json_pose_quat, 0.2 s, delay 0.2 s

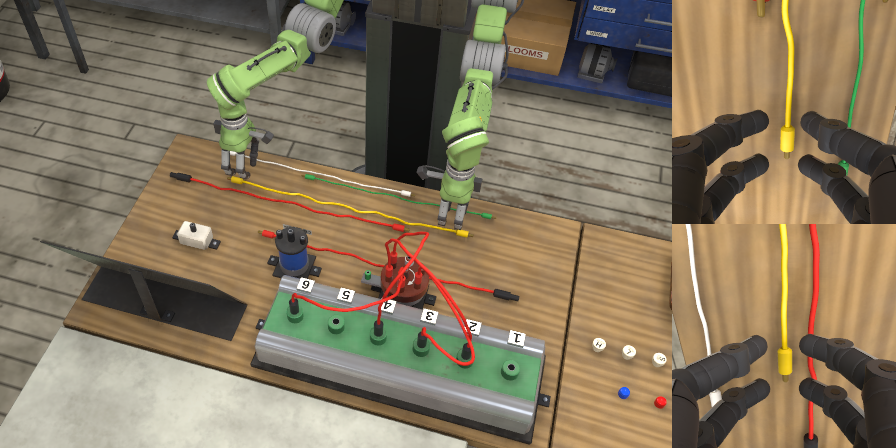R 437 -303 887, 0 0 -100, 100 -1 0, 22, tips 18 -19 147, 18 19 147, -18 19 146, -18 -19 147. L 447 214 892, 0 0 -100, -100 1 0, 22, tips 18 19 147, 18 -19 147, -18 -19 146, -18 19 147. Base. Camera 1538 307 2252, -58 -20 -79, -30 95 -2
{"right": {"position": [0.437, -0.303, 0.887], "rotation": [0.001, -0.711, -0.703, -0.002], "gripper": 0.022, "thumb": [0.018, -0.019, 0.147], "index": [0.018, 0.019, 0.147], "middle": [-0.018, 0.019, 0.146], "ring": [-0.018, -0.019, 0.147]}, "left": {"position": [0.447, 0.214, 0.892], "rotation": [0.001, -0.702, 0.712, 0.001], "gripper": 0.022, "thumb": [0.018, 0.019, 0.147], "index": [0.018, -0.019, 0.147], "middle": [-0.018, -0.019, 0.146], "ring": [-0.018, 0.019, 0.147]}, "base": [0.000, 0.000, 0.000]}

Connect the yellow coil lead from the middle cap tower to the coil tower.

{"right": {"position": [0.437, -0.301, 0.878], "middle": [-0.018, 0.019, 0.147]}, "left": {"position": [0.446, 0.215, 0.882], "middle": [-0.018, -0.019, 0.147], "ring": [-0.018, 0.020, 0.147]}}
